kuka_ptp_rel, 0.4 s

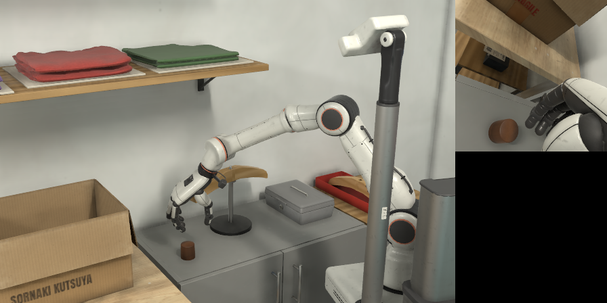R joints -48 31 87 1 39 -57, 512 524 121, 21 -20 -96, 14 97 -18, 64, tips 21 24 176, 29 109 178, 5 109 178, -18 110 173, -39 112 155. Torso joints 487. Base. Camera -1251 820 983, 92 -22 -32, -23 -97 -1

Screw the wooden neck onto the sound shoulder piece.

PTP_REL {A1 1.06, A2 1.50, A3 2.85, A4 16.80, A5 -7.64, A6 7.16}
